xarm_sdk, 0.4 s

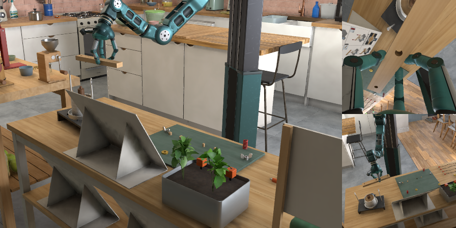R 612 125 336, 2 1 -100, -77 -63 -2, 33, tips 0 -37 153, 17 10 148, -16 9 148. Base. Camera 778 1880 713, -24 -91 -34, -97 26 0
arm.set_servo_cartesian([611.9, 124.8, 336.0, -178.6, -0.1, -50.6])
arm.set_gripper_position(192)
arm.move_thumb(0.0, -37.1, 152.6)
arm.move_index(16.7, 9.7, 148.2)
arm.move_middle(-16.2, 9.3, 147.9)
base.move(0.0, 0.0, 0.0)

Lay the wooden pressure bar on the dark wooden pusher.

arm.set_servo_cartesian([685.1, 63.6, 308.8, -179.9, 0.6, -63.7])
arm.set_gripper_position(107)
arm.move_thumb(0.0, -6.1, 140.1)
arm.move_index(9.7, -7.4, 140.3)
arm.move_middle(-12.6, -5.7, 143.2)
base.move(0.2, 0.0, 0.0)
